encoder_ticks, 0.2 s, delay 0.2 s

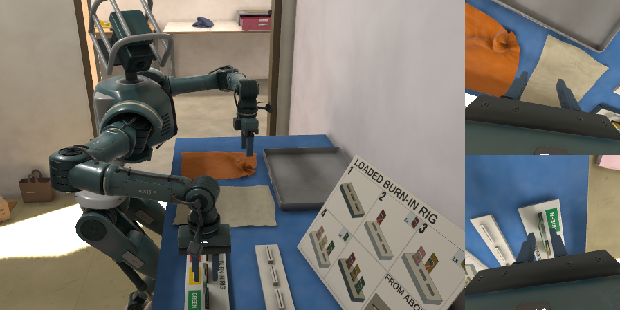R joints 68 111 -72 95 97 -86 75, 252 -622 102, 0 0 -100, -100 0 0, 30. L joints 96 4 -83 89 -84 98 -86, 403 -64 157, 0 0 -100, 16 -99 0, 59. Torso joints 292. Base. Camera 256 -1368 742, 7 90 -42, 100 -7 0
2821,3308,1225,3130,3155,1069,2905,30,3143,2093,1105,3055,1093,3159,1074,59,292,0,0,2048

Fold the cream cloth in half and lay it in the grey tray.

2834,3318,1312,3187,3168,979,2786,40,3133,2097,1089,3094,1087,3140,1284,40,292,0,0,2048
